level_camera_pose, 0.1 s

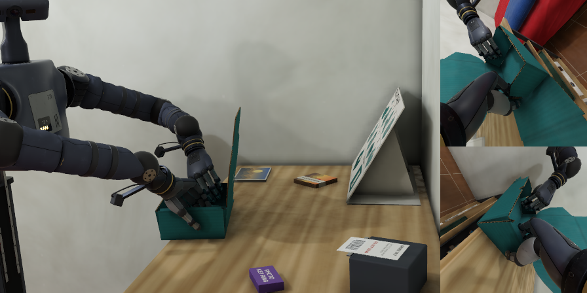R -87 469 1346, 55 83 -1, 7 -3 100, 26, tips 15 26 124, 21 67 125, 4 67 125, -13 68 121, -27 70 109. L -61 479 1560, 40 91 -4, 10 0 100, 3, tips 13 -35 125, 20 -51 126, 4 -54 124, -13 -54 122, -27 -53 110. Base. Camera 510, -1 21 98, 100 6 0
R478617586555583499507497600026t500500500i500500500m500500500r500500500l500500500 L485620640540591496510500600003t500500500i500500500m500500500r500500500l500500500 B500500500

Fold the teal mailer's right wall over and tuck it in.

R478617586555583499507497600024t500501500i500499500 L485619640540591496510500600017t501507499i500485500m500491500r500490500l500489500
